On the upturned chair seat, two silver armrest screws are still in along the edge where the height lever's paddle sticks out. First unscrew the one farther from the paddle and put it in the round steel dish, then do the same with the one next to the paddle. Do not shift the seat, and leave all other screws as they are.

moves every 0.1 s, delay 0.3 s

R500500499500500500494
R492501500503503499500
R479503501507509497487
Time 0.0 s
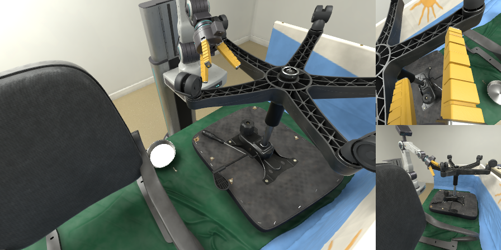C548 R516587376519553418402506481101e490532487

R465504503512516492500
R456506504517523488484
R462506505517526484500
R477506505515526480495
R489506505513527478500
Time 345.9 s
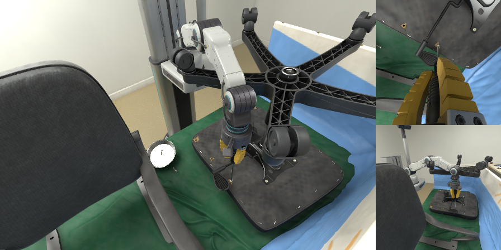C548 R528645335502600493598497480016e511568402

hold
R500503500500501500500
R500499500500505500500
R500495500500513499500
R500494501500530498500
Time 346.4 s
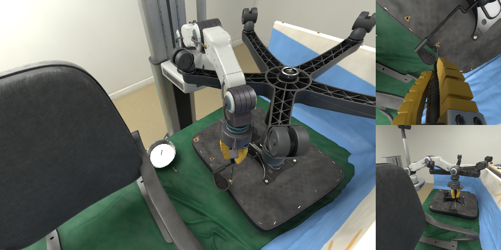C548 R528645335502600493600498500016e511568402

R500496501501545497500
R500499501501552496500
R500500500501554496500
R500499500501554496500
R500499500502554496500
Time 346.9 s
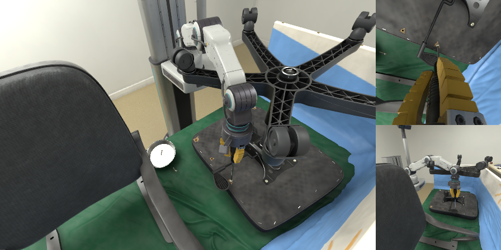C548 R528643335502600493591495458016e511566402

R499500500502555496500
R499500500502555496500
R500499500501554496500
R500499501501554496500
R500500501501554496500
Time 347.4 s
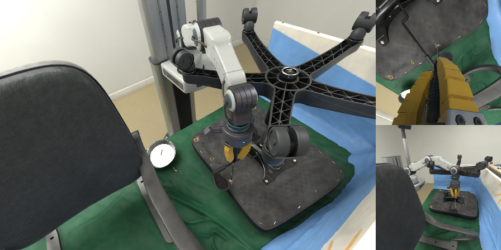C548 R528643335502600493522493403016e511567402

R500499500501554496500
R500499500501554496500
R499499501502554496500
R499500501501554496500
R500500500501555496500
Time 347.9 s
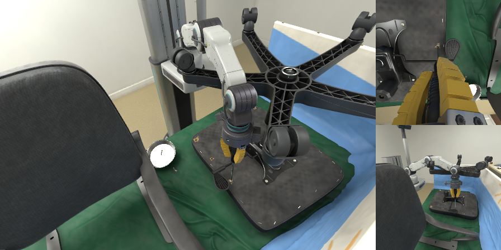C548 R528643335502600493421497438016e511567402

R500499500501555496500
R500499500501554496500
R499499500501554496500
R499499500501554496500
R500500500501554496500
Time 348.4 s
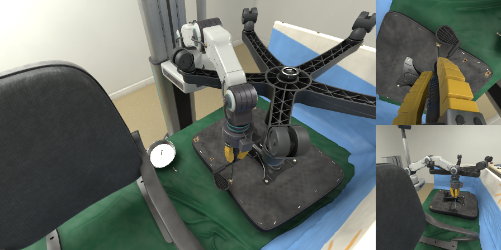C548 R528643335502600493406504535016e511567402

R500500501501554496500
R500500501501554496500
R500499500501551496500
R500499500501532498500
R499499501500511499500
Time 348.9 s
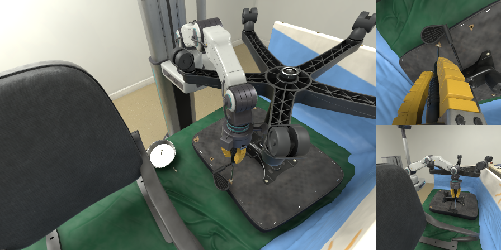C548 R528644335502600493481507598016e511567402

hold
R499499500500500500500
hold
hold
R500500500
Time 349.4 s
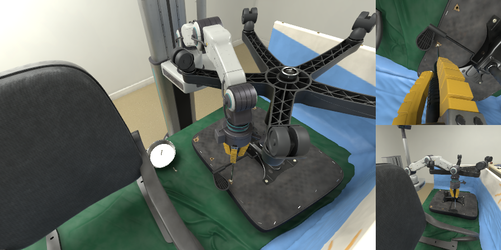C548 R528643335502600493529506595016e511566403

R500502500
R500504500
R500506500500497500500
R500504500499477501500
R500503501499456503500
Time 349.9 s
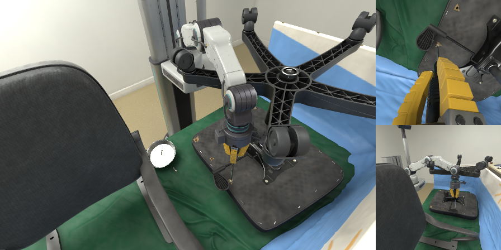C548 R528644335502600493529506595016e511567402

R500503500499446504500
R500503500499445504500
R500503500499444504500
R500503500499444504500
R500503500499444504500
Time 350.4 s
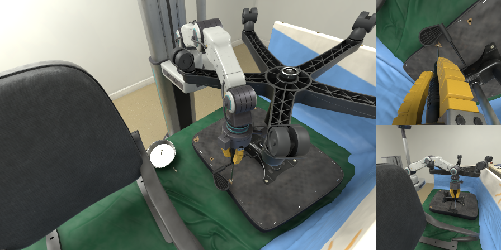C548 R528645335502600493476507597016e511568402

R499503500499443504500
R499503500499443504500
R499503500499444504500
R499503500499444504500
R499503500499443504500
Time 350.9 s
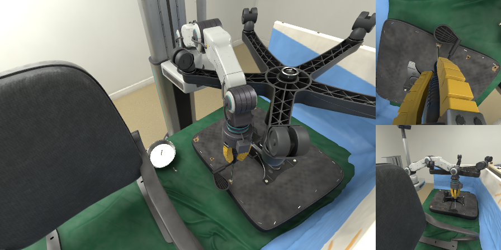C548 R528645335502600493404504528016e511568402

R500503500499443504500
R500503499499444504500
R500503499499444504500
R500503500499444504500
R500503500498443503500
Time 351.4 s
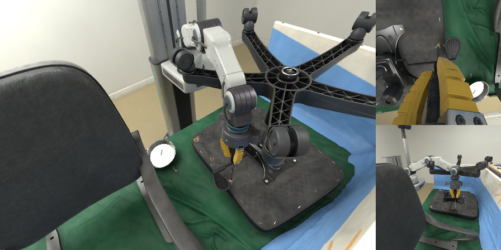C548 R528645335502600493427497432016e511568402

R500503500498443504500
R500503500499444504500
R500503499499444504500
R500503500498443504500
R500503500498443504500
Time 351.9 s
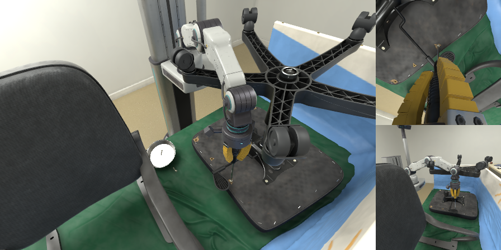C548 R528645335502600493523493403016e511568402

R500503500499444504500
R501503499499448504500
R500503500499467502500
R500503500499487501500
hold
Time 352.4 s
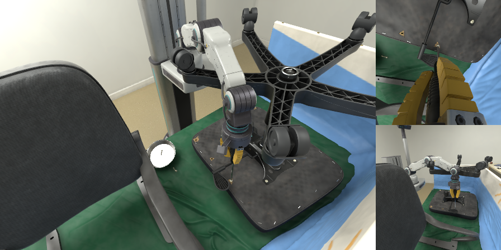C548 R528645335502600493595496470016e511568402

R501503500500499500500
hold
R500503500500501500500
R500499500500505499500
R500495500500513499500
R500494500500530498500
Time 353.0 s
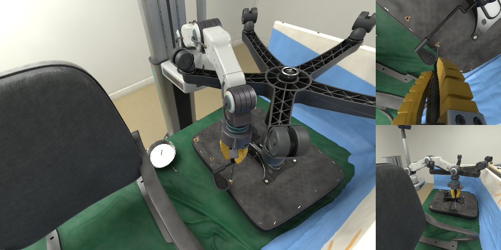C548 R528645335502600493600498500016e511567402

R500496501501546497500
R500498501501553496500
R500499500501554496500
R500499500501554496500
R499500501502554496500
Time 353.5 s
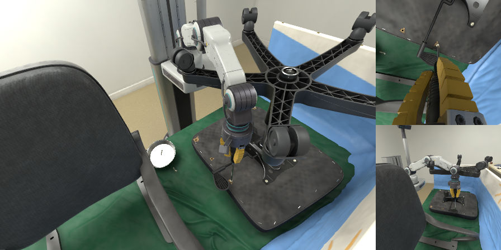C548 R528643335502600493594496467016e511567402

R499500501502554496500
R500500500502554496500
R500499500501554496500
R500499500501554496500
R500499500501554496500
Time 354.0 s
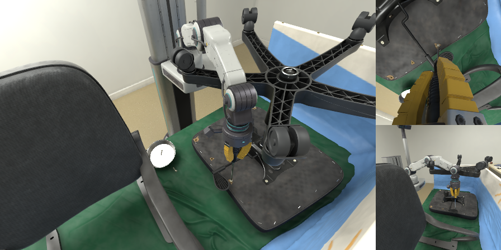C548 R528643335502600493522493403016e511567402

R500500500501554496500
R499500501501554496500
R499499501502554496500
R500499500502555496500
R500500500501555496500
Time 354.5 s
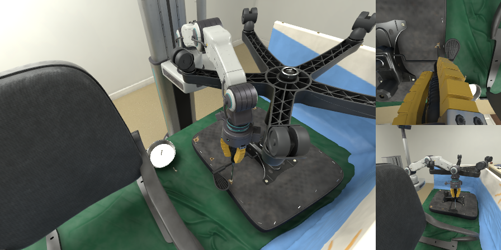C548 R528643335502600493421497438016e511567402

R500500501501554496500
R500499501501554496500
R500499500501554496500
R499499500501554496500
R499499500501554496500
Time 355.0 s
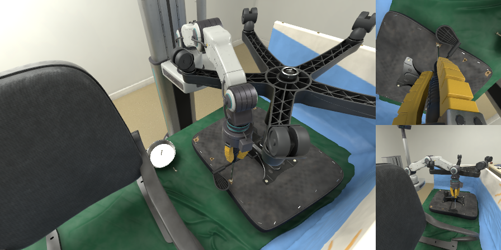C548 R528643335502600494406504535016e511567402

R500499500501555496500
R500499500501555496500
R500500501501550497500
R499500501500531498500
R499499500500511499500
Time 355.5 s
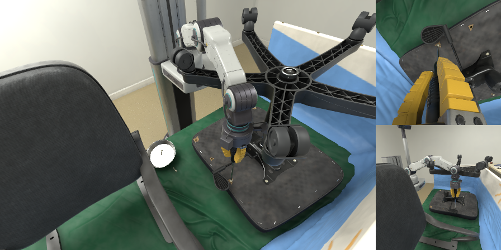C548 R528643335502600493481507598016e511567402

R500499500500502500500
hold
hold
R499500500
R499502499
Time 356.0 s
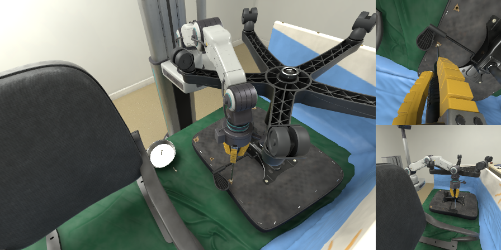C548 R528643335502600493530506595016e511567402

R499504499
R500505500500497500500
R500504500499477501500
R500502500499456503500
R499502500499447504500
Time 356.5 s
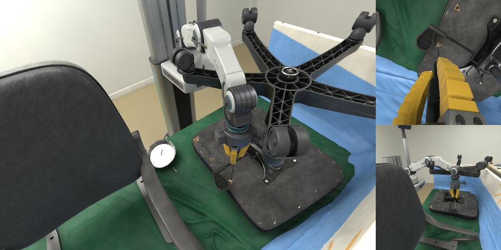C548 R528644335502600493529506596016e511568402

R500502500499445504500
R499502500499443504500
R499502500499443504500
R499502500499444504500
R499502500499444504500
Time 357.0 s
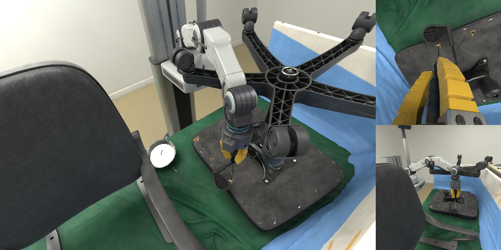C548 R528645335502600493448507585016e511568402

R499503500499443504500
R499503500499443504500
R499503500499444504500
R499503500499444504500
R499503500499443504500
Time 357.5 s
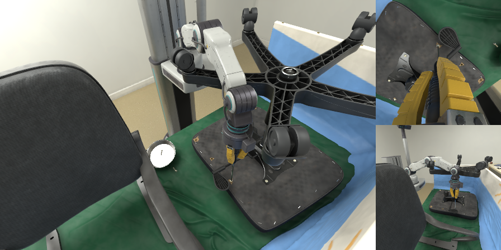C548 R528644335502600493400501498016e511568402

R499503499499443504500
R499503499499444504500
R499503500499444503500
R499503500498444503500
R499503500498443503500
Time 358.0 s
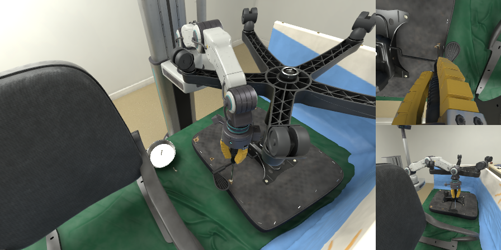C548 R528644335502600494452495413016e511568402

R500503499499443504500
R500503499499444504500
R500503499498444504500
R500503500498443503500
R500503499498443504500
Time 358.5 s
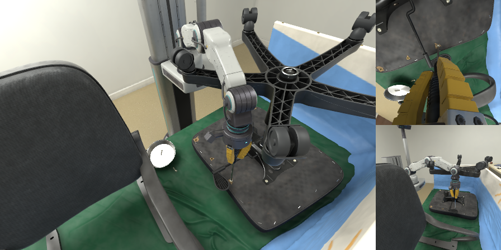C548 R528644335502600494551494414016e511568402

R500503499498447503500
R500503499499467502500
R500503499499488501500
hold
hold
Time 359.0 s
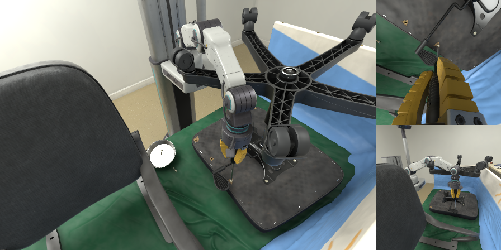C548 R528644335502600493600498495016e511568402

R500498500500505500500
R500494500500513499500
R500494500500530498500
R500497501501545497500
R500499501501552496500
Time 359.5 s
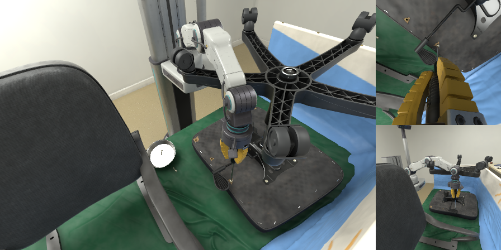C548 R528644335502600493600498493016e511568402

R499499500501554496500
R499499500501555496500
R499499500501554496500
R500499500501554496500
R500499501502554496500
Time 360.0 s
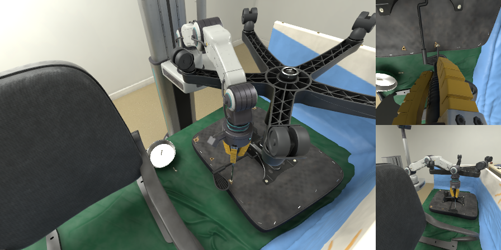C548 R528643335502600493559493419016e511567402

R500500501502554496500
R500500500501554496500
R500499500501554496500
R500499500501555496500
R499499500502555496500
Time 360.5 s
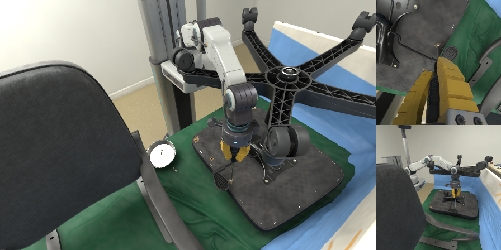C548 R528643335502600493462494408016e511567402

R499500501502554496500
R500500501501554496500
R500499501501554496500
R500499500501554496500
R499500500501554496500
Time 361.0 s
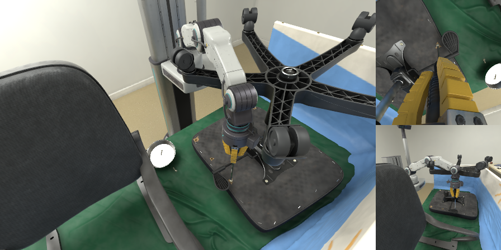C548 R528643335502600494401501485016e511567402

R499500500501554496500
R500499500501555496500
R500499500501555496500
R500500501501554496500
R499500501501554496500
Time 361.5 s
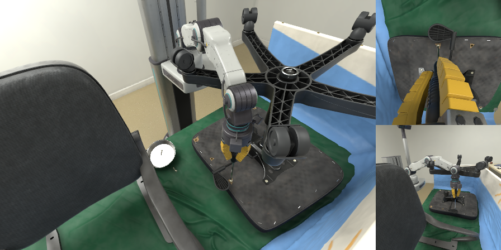C548 R528643335502600493435506576016e511567402

R500499500501550497500
R500499500500532498500
hold
R499499501500502500500
hold
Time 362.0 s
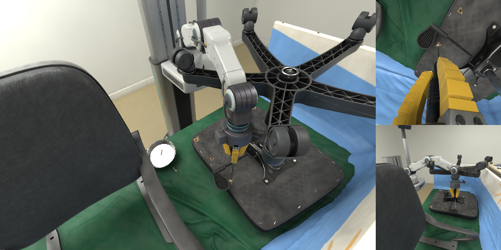C548 R528643335502600493525506597016e511567402

hold
R500501500
R500503500
R500505499
R500505500500496500500
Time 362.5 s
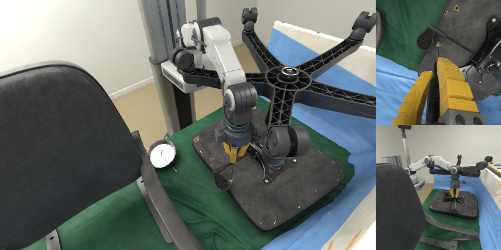C548 R528643335502600493530506595016e511567402

R500503500499477501500
R500503500499456503500
R500503500499446504500
R500503500499445504500
R499503500499444504500
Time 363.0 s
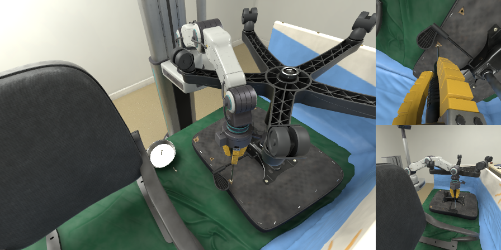C548 R528644335502600493507507600016e511568402

R499503500499443504500
R499503500499444504500
R499503500499444504500
R499503500499443504500
R499503500499443504500
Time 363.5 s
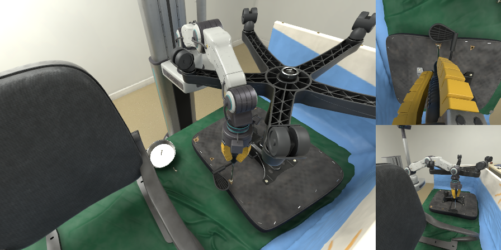C548 R528644335502600493418505557016e511568402

R499503500499444504500
R499503499499444504500
R499503499499444504500
R499503500499443504500
R499503500498443503500
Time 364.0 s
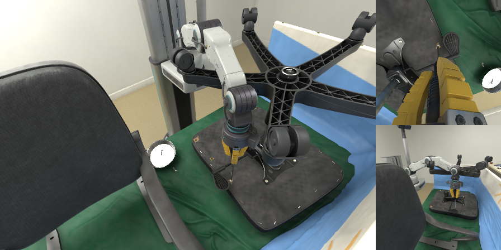C548 R528644335502600493409499458016e511568402

R499503500498444503500
R499503499499444504500
R499503499499443504500
R499503499498443504500
R499503499498444503500
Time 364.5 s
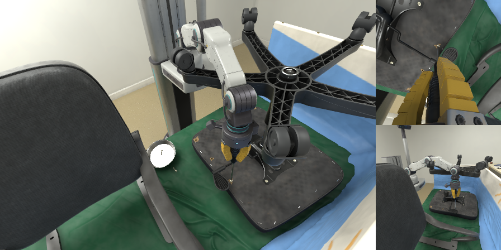C548 R528644335502600493491493401016e511568402

R500503499498444504500
R500503499498444504500
R500503499498444504500
R500503499498447503500
R500503499499466502500
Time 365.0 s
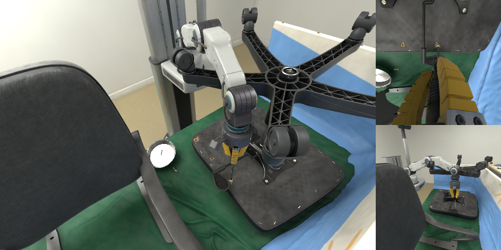C548 R528644335502600493581495442016e511568402

hold
hold
R500503500499499500500
hold
hold
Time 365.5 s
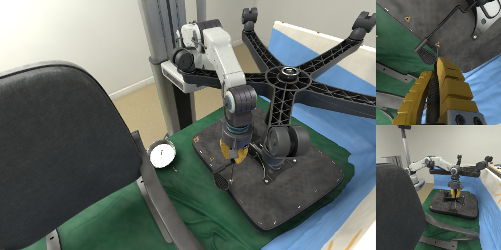C548 R528644335502600494600498499016e511568402

R500498499500505500500
R500494500500514499500
R500494500500530498500
R500497501500545497500
R500499500501553496500
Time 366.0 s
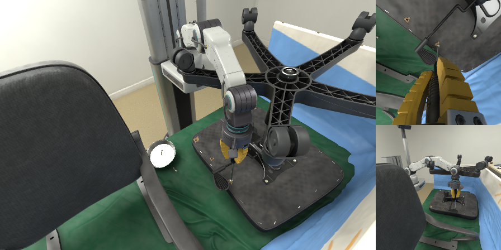C548 R528644335502600494600498493016e511568402

R500499500501554496500
R499499500501554496500
R499499501501554496500
R499499501502554496500
R500500500502554496500
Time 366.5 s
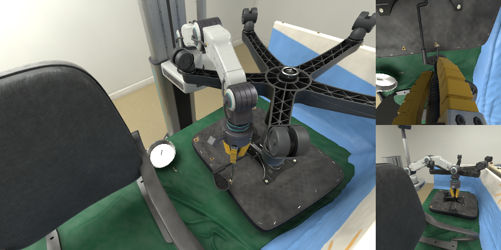C548 R528643335502600493559493419016e511567402

R500500500502554496500
R500499501501554496500
R500499501501555496500
R500499500501555496500
R500500500501554496500
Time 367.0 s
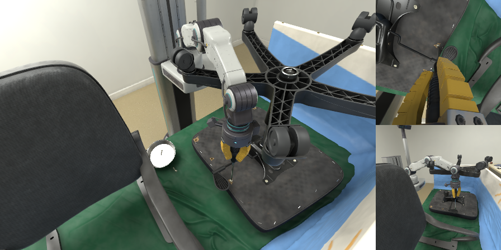C548 R528643335502600493462495408016e511567402

R499500500501554497500
R499499500502554496500
R499499500501554496500
R500500501501554496500
R500500501501555496500
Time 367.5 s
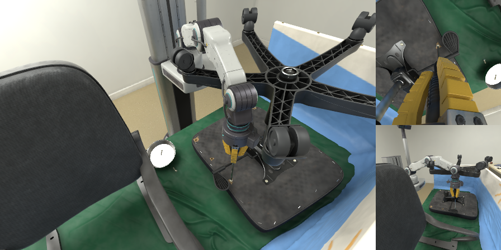C548 R528643335502600493401501485016e511567402

R500500501501555496500
R500499500501554496500
R500499500501554496500
R500499500501554496500
R499499500501554496500
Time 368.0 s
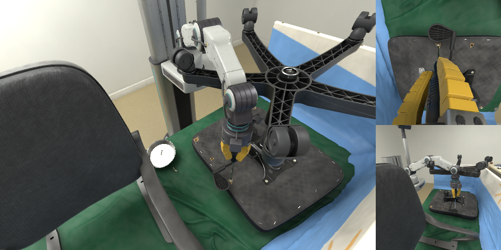C548 R528643335502600493436506577016e511567402

R499499500501551497500
R499500501501532498500
R500500501500511499500
hold
hold
